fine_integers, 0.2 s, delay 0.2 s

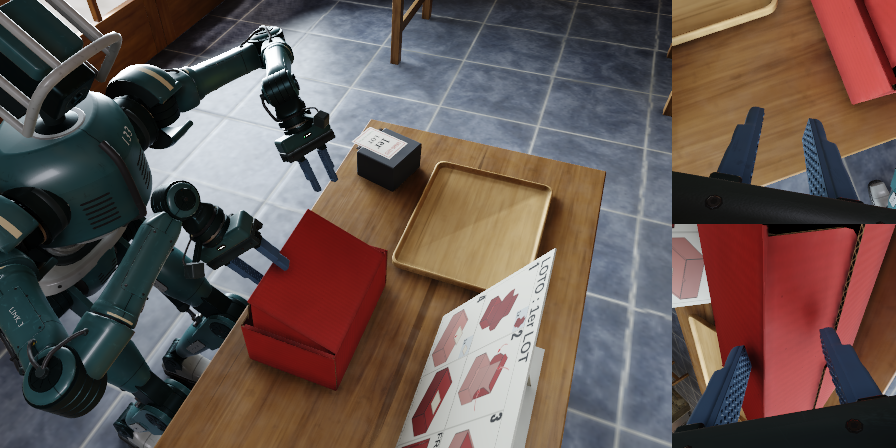R 462 -40 157, 59 21 -78, -73 -28 -62, 55. L 448 229 141, 49 -18 -85, -51 -85 -11, 32. Base. Camera 848 -573 925, -30 63 -71, 92 39 -4
46210,-3969,15741,-20955,14476,-5187,5527,44824,22879,14107,28674,-8465,8342,3201,0,0,0

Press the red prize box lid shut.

44255,-3817,12505,-21778,15002,-4521,5502,47780,27632,14703,25622,-15441,7793,3201,-18,7,-1
